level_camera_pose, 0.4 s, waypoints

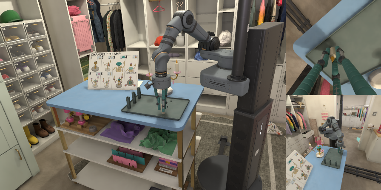R 62 560 1024, -2 100 0, -94 -2 34, 23. Base. Camera 599, -4 41 91, 100 9 0
R515640506498600500406498534023 B500500500

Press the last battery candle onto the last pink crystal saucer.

R515640506498600500406498534000
